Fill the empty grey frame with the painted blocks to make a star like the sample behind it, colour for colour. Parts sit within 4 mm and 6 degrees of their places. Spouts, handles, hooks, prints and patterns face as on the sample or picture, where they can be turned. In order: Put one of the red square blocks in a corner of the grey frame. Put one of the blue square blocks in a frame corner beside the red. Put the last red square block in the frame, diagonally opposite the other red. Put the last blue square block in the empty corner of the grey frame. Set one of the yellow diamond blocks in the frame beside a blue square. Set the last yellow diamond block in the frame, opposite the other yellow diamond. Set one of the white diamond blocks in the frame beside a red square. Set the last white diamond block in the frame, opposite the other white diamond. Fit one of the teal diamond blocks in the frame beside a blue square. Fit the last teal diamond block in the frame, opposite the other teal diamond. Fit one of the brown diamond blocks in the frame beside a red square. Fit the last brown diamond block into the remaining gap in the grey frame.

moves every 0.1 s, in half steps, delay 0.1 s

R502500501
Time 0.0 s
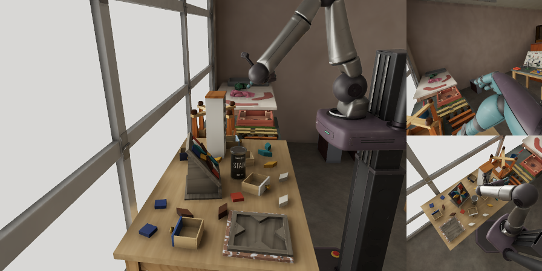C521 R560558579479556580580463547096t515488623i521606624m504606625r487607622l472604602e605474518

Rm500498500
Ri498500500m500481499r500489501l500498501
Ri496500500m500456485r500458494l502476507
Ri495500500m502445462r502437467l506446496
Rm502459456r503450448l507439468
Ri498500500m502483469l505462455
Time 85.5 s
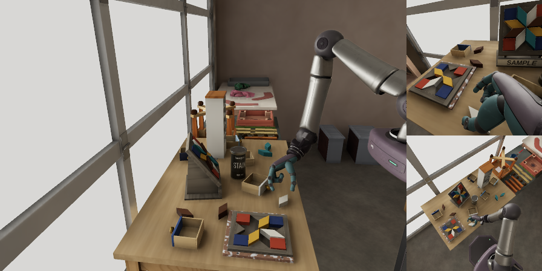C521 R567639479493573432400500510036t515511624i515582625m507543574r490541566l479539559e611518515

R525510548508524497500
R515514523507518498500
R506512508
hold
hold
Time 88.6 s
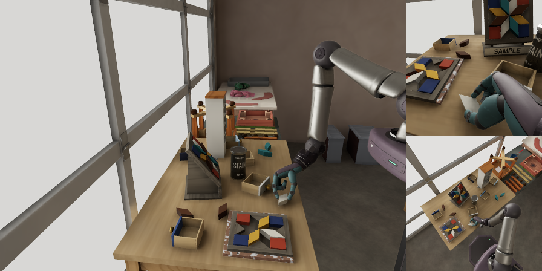C521 R568649480483576438404500526016t515524624i516565625m507544571r491541563l479539556e613526521

R450432497495534503500m500500497r500500497l500500498
R434426491493540505500m500500497l500500498
R425422486493544505500m500500497r500501497l500501498
R419420478496548505500
R420424471497550503500m500500497r500501498l500501498
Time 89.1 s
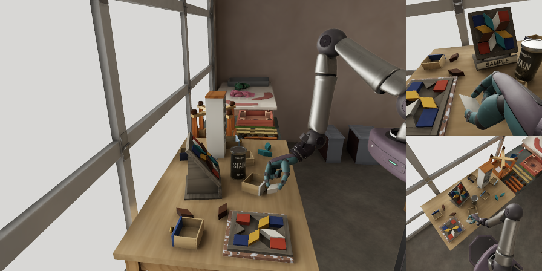C521 R557636479468573440412499547015t515524624i516565625m507544566r490541559l479540553e613516515

R423432464497550503500
R429444457499550502500
R435454453500550503500m500501499r499501499l500501499
R443466446502550501500
R452476443503550500500
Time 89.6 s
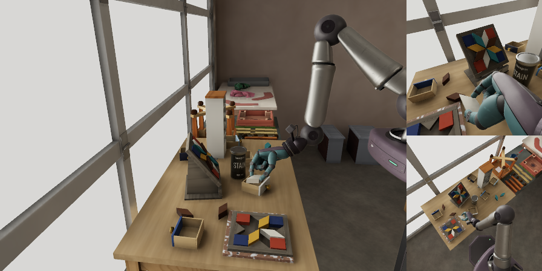C521 R541623472448572453432499574015t515524624i516565625m507544563r490542557l478541551e603505498

R460488439501550498500
R465498439501550498500
R472510437501550498500
R478522434501550498500
R485536432501552498500
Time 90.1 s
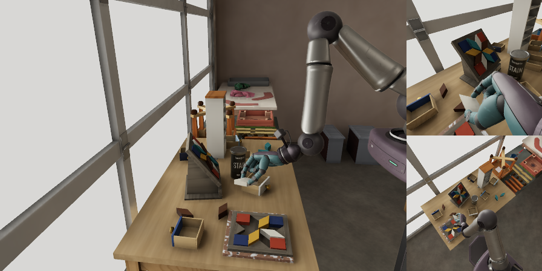C521 R531620461436572474460498592016t515524624i516565625m507545563r490542556l478542551e590504478

R492548430501552498500
R499562431500550497500
R506572431500550497500
R511576438500546497500
R511574447501540498500
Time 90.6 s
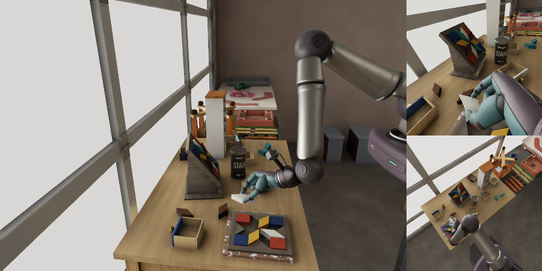C521 R528630448432573497494498600016t515524624i516565625m507545563r490542556l478542551e577518462

R510562464501532498500
R508546478500524500500
R506530490500516500500
hold
hold
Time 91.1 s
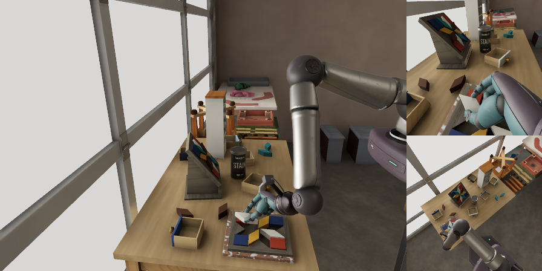C521 R530642441433573512516498599016t515524624i516565625m507545563r490542556l478542551e570533452

hold
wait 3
R502498504
hold
hold
R502510504
